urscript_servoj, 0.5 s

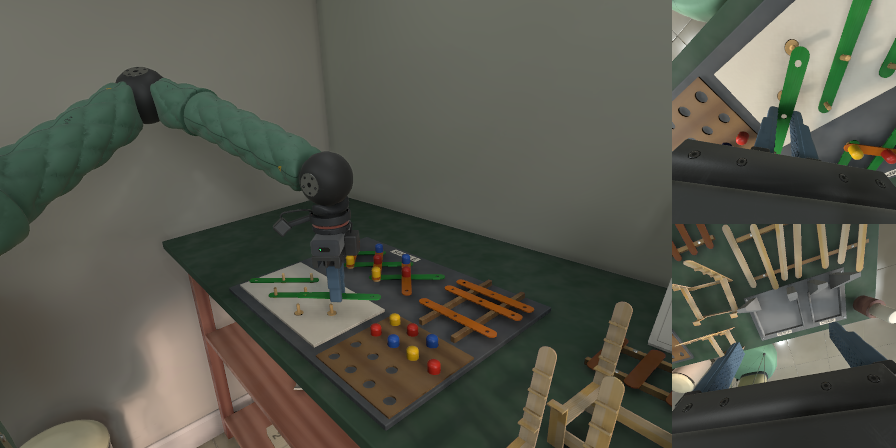R joints -19 123 23 104 120 -83 25, 678 -511 255, 0 0 -100, 0 -100 0, 110. L joints 118 40 -119 121 -76 71 28, 644 120 58, 0 0 -100, 71 70 0, 17. Torso joints 460. Base. Camera 309 -445 422, 49 80 -34, 83 -54 -9
servoj([-0.3322, 2.1500, 0.4024, 1.8189, 2.1005, -1.4467, 0.4296]) # right
rq_move(0) # right
servoj([2.0650, 0.7021, -2.0683, 2.1064, -1.3306, 1.2445, 0.4815]) # left
rq_move(215) # left
set_torso([0.460])
set_base([0.000, 0.000, 0.0000])

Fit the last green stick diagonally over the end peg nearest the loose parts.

servoj([2.0666, 0.7167, -2.0835, 2.1379, -1.3483, 1.2331, 0.5574]) # left
rq_move(254) # left
set_base([0.000, 0.000, -0.0001])
